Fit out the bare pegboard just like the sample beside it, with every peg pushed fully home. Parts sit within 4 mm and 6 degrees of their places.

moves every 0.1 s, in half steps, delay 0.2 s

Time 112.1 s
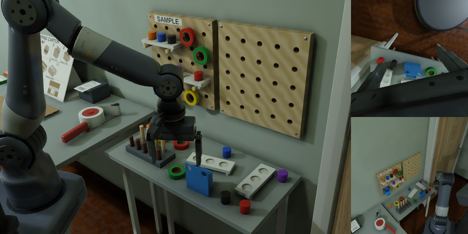C528 R487640442499600500402499520110e419532444

hold
R497504512500498500500
R494512528500492500500
R490520549500486500500
R486530571500480500500
R481536585500476500500
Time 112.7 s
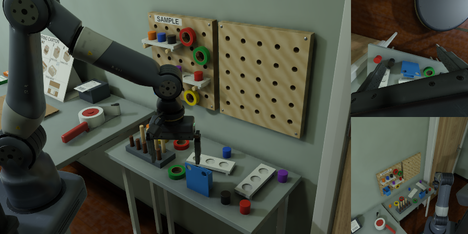C528 R486641446500600500401499515110e419532445

R478540595500474500460
R478540597502474500460
R478540597502474500460
R478540595500474500460
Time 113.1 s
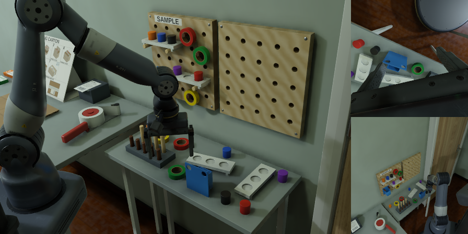C528 R482650465499600500400499497104e422534451

R478542597500474500460
R478542597502474500460
R476540594502474500460
R476540594502474500465
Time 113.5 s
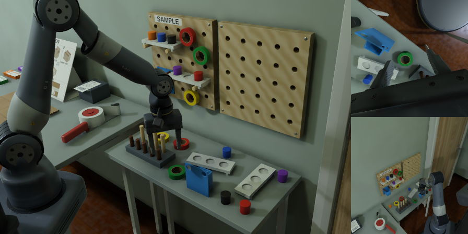C528 R477659486499600499403499478068e426537462

R476540592502474500500
R477540590502474498500
R479536585500476498500
R482528567500482500500
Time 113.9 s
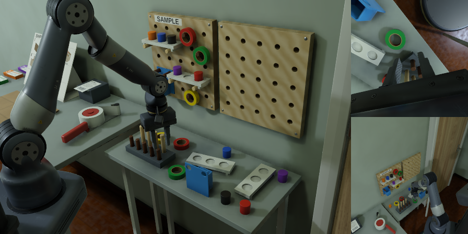C528 R472668506499600500409499458032e429543474

R486520547502488500500
R492510525502492500500
hold
R500500500
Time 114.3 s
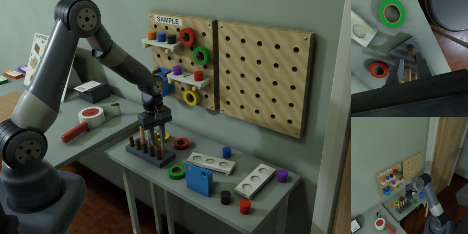C528 R468674520500600500415500447028e430548485

hold
hold
R498504496
R499512492500502498500
R499518490
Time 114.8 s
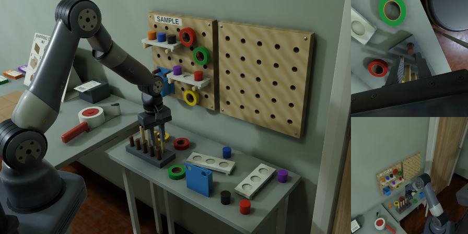C528 R468674520500600500415500447028e431549486

R499520492
R498524496
R500530498
R500534498
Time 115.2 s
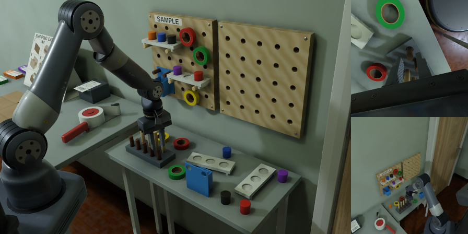C528 R468678519500600500415500447028e432550486

R500534498
R498524498
hold
hold
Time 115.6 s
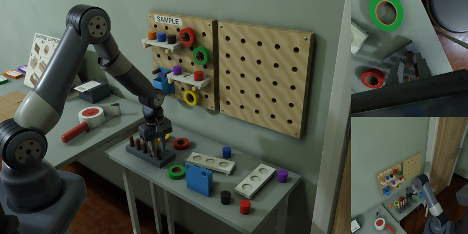C528 R468685519500600500415500447028e435555489

hold
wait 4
R498498498502500500472
hold
R500498498500500500500
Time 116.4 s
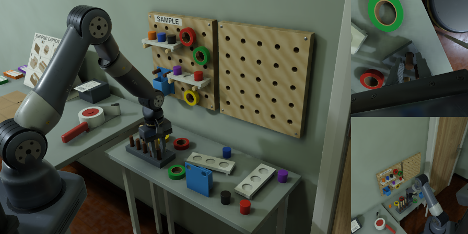C528 R468686519501600500415500447028e436555490

hold
R500500500
hold
R498494500
R498478500
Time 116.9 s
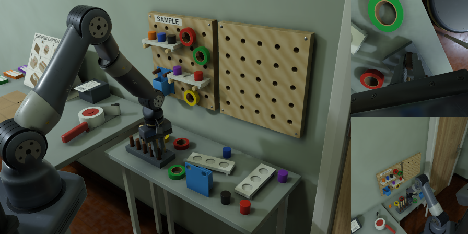C528 R468686518500600500415500447015e436555489

R502462498
R512460497502498494500
R525470494505498486500
R545474490508496477500
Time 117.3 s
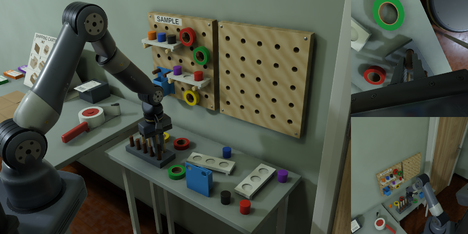C528 R468681518501600500415501447015e434552488

R561478487511494469500
R567480485513492467500
R572480484513492467500
R574478484515492467500
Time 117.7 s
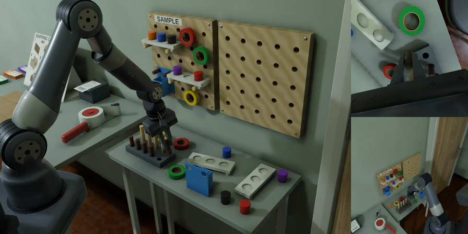C528 R479675516520598508419521445015e432548483

R572478484517492469500
R570478484519492469500
R570480484519492469500
R568480483519492467500
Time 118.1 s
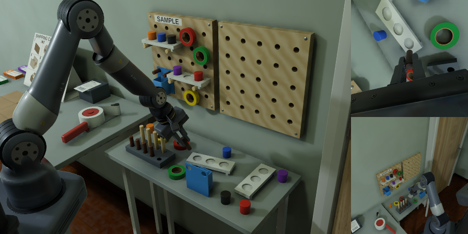C528 R495671513541589521431545444015e434547477

R568478481517492467500
R568474480517494467500
R568474480517494469500
R570474478517492469500
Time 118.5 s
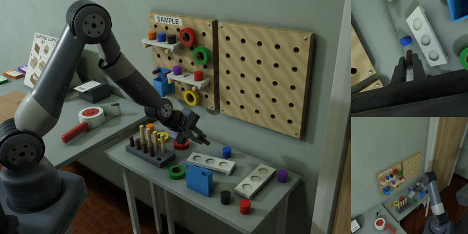C528 R508667511557575534445565447015e440549472

R570474478517490469500
R570470478519488469500
R570468478521486470500
R566470477518486471500
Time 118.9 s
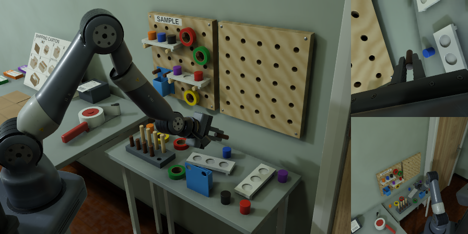C528 R526661506570552549469584455015e448554467

R564470475518486471500
R564468473518486471500
R564468473518486471500
R560470475518488471500
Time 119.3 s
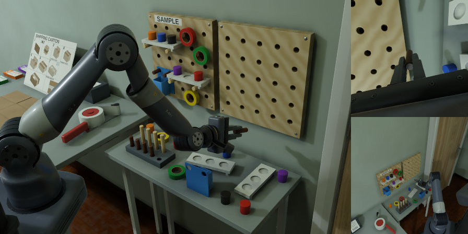C528 R541654501573528562492594466015e458563458

R554472474518488473500
R540476479514490479500
R525484486509494487500
hold
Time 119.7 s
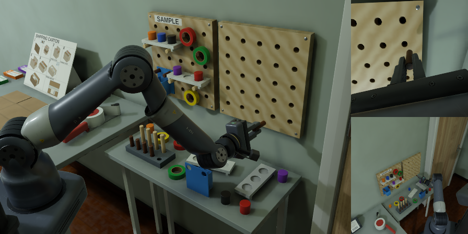C528 R555648496569505572514597480015e467574451

R502496498
hold
hold
hold
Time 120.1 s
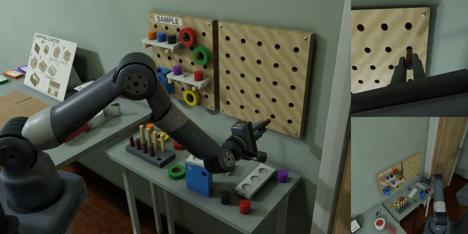C528 R557647494568500573519597483015e469578449

hold
R498498502
R498498504
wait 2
R500498502
R507498511
R514498519500498500500
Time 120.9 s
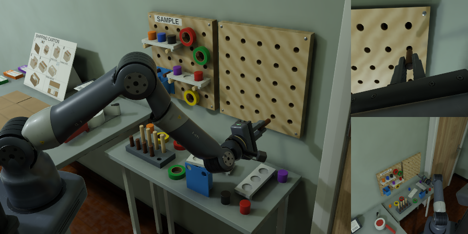C528 R557647495568500573518597483015e469578449

R518498524
R518498522
R516496519
R516498519
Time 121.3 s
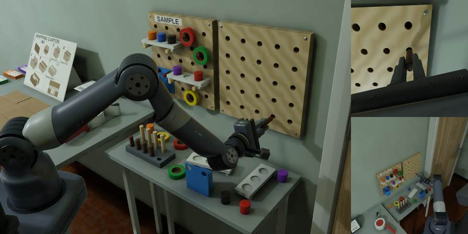C528 R560647498568500574518597483015e469580451

R514498519
R516498519
R516498519
R514498519
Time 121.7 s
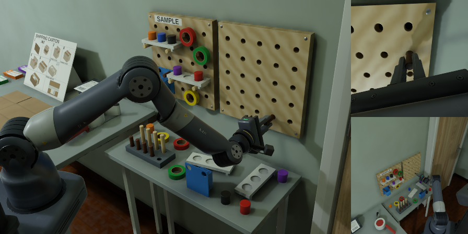C528 R564646502568500573518597483015e470582453

R509498513
hold
hold
R503498506
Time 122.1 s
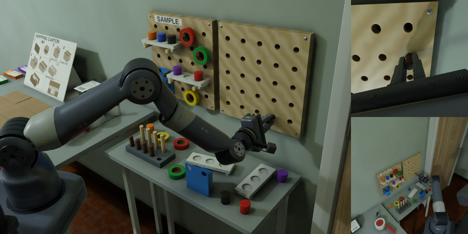C528 R566646504568500574518597483015e471584455

R500498504500500500511
R500498502
hold
hold
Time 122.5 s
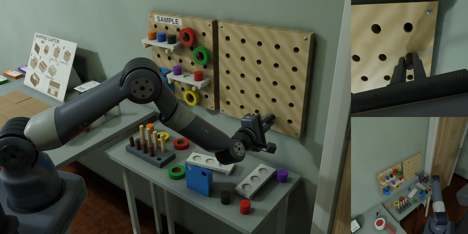C528 R566646504568500574518597483016e471584455

R494498498
R481498484
R470498471
R462500473498500500500
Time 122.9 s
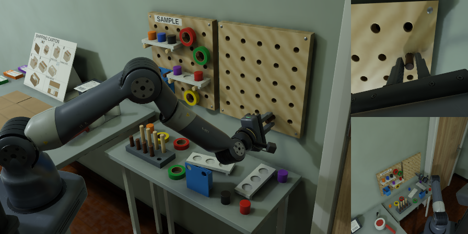C528 R565647504568500574518597483026e471584455

R459504485494502503500
R447510506485504509500
R436514527477504512500
R424520542471504516500
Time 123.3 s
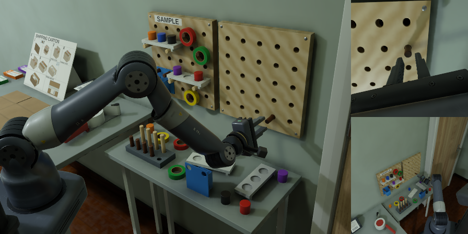C528 R557648499569504572516597479026e469578452

R414524551466506517500
R414522551468506517500
R409522553468504519503
R412522547468504519500
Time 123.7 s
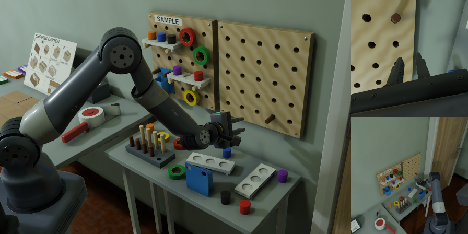C528 R540652508570528566504590458026e460565459

R414520545466504519500
R414518543468502519500
R412518543470500522500
R414516541470498524500
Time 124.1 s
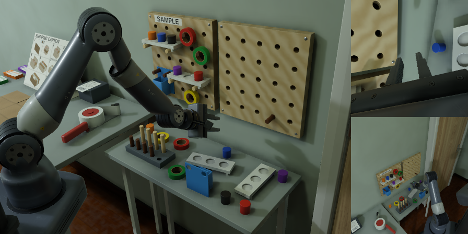C528 R520657519566553554490577437029e447554470

R419514537472496524500
R421512536472494524500
R425510532472494524500
R425508530472496524500
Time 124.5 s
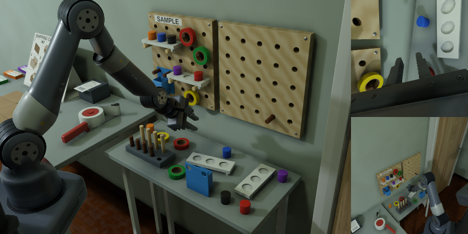C528 R504661526555572542481561423029e435547477

R421510530472496524500
R421510530474494526500
R419510529476494528500
R419508527477492530500
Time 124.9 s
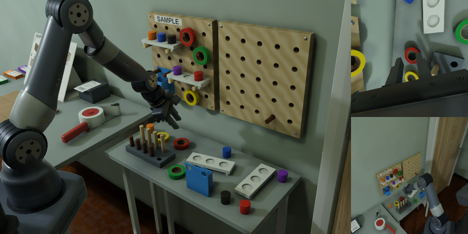C528 R485663533538589524475535410029e427545482

R424508526479492530500
R428514526479492530500
R434518525482492529500
R448516518486494523500
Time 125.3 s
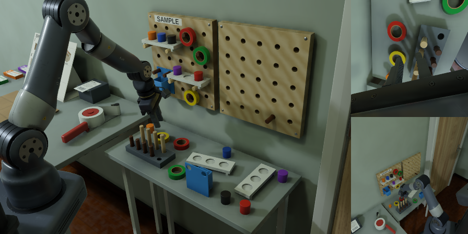C528 R468665539516598509475513404029e422546488

R465514511491496515500
R481508506495498510500
hold
hold
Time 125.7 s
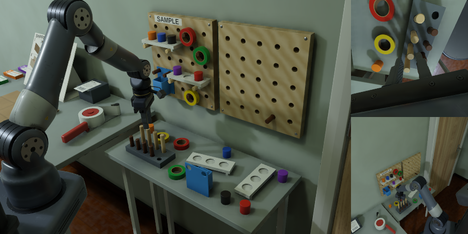C528 R458669543501600500478500402029e423550495

hold
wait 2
R502500496
hold
hold
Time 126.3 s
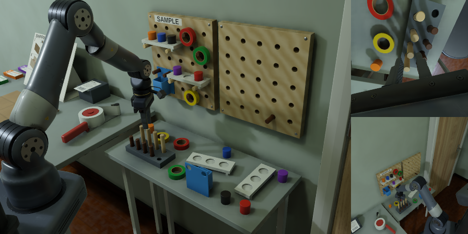C528 R457669543500600499478499403029e423551495

hold
R500514496502500498500
R500530494
R500540496
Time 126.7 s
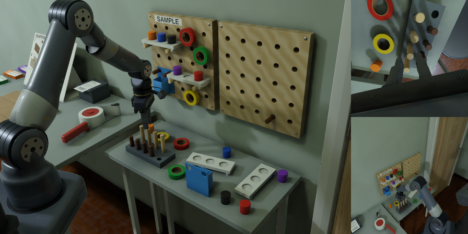C528 R458669543500600500478500403029e423551495

R498544498
R498540498
R500530500
R500516500
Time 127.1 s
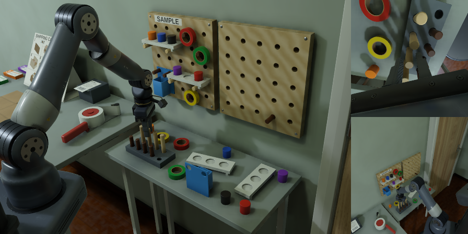C528 R458678542500600500478500403029e425555498

hold
R498500498
hold
R500498498500500500471
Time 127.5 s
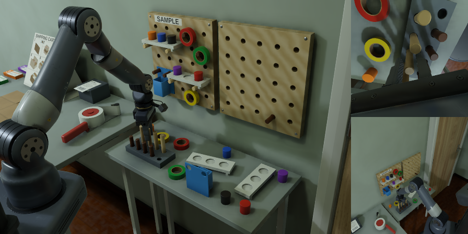C528 R458681543501600500478500403029e427557500

R500498498
hold
hold
hold
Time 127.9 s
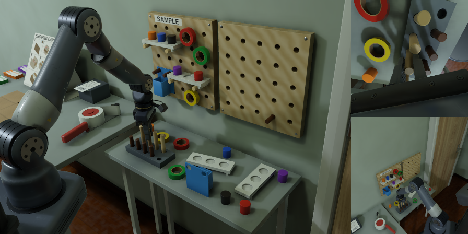C528 R458681542501600500478500403015e427557500

hold
R500496498
R500478498
R500456500
R502442504507498493500
R505436508513498485500
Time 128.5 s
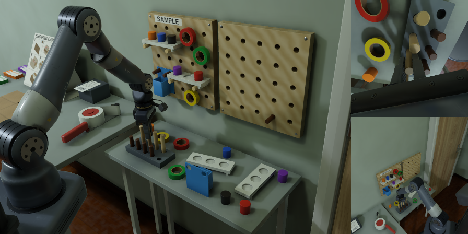C528 R458680542501600500478500403015e426556499

R518432505518498477500
R530430500520498474500
R541430491521496470500
R548434482521496468500
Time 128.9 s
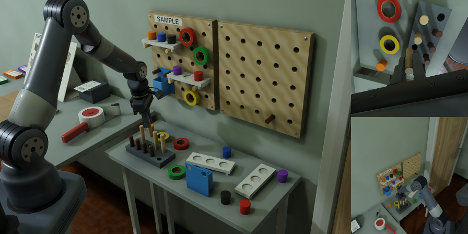C528 R460666544511599509480511403015e420547492

R550436474521496470500
R553436468523496470500
R553436464523496470500
R551434462523496470500
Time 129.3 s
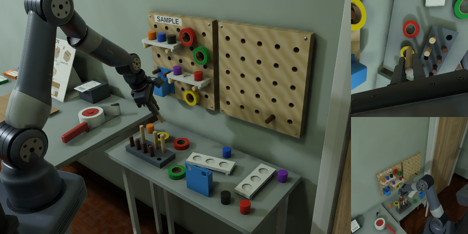C528 R470652541532591525487531406015e415538480

R551434464523496470500
R551434464525496470500
R551438466523496470500
R551436468523498470500
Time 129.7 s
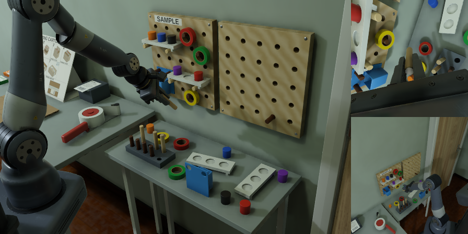C528 R481638533550576542499549413015e410533468

R552440472523498470500
R558442477523498470500
R563446485523496470500
R569448494523494470500
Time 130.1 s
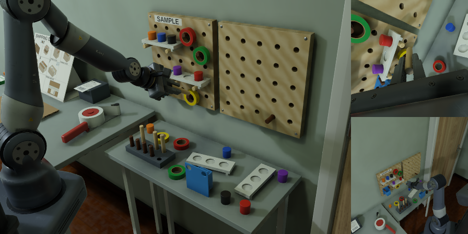C528 R492624527564554555514562423015e409531461

R570448498523492470500
R570450498524492472500
R569452496524490472500
R561454495522490474500
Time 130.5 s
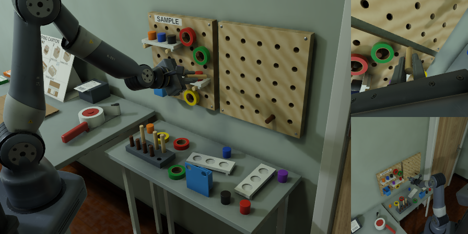C528 R507613525570528565532569435015e417533461

R547462496518494479500
R532474497511496485500
R516486497
R504496500502500498500
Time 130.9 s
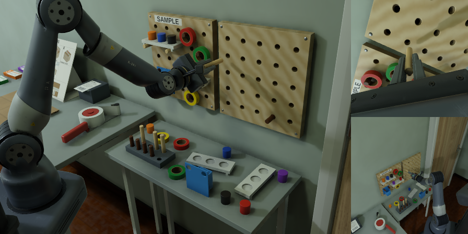C528 R521603525569504572549571450015e428538461

hold
R498500500
hold
hold
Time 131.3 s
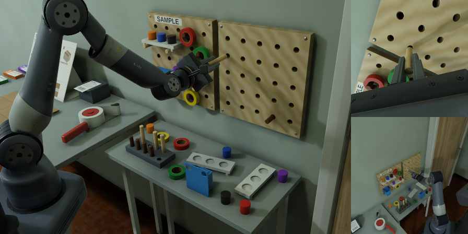C528 R523601525568499573552571452015e430539462

R498498500
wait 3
R505502506500498500500
R511504513
R517504517
R517500517
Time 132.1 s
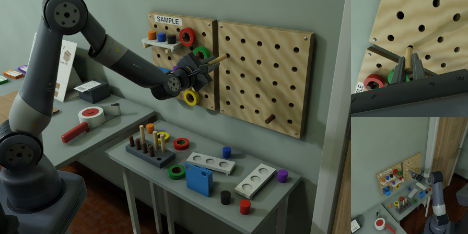C528 R523601525568499573552571452015e431540462

R516498519
R518498522
R520500524
R520500524
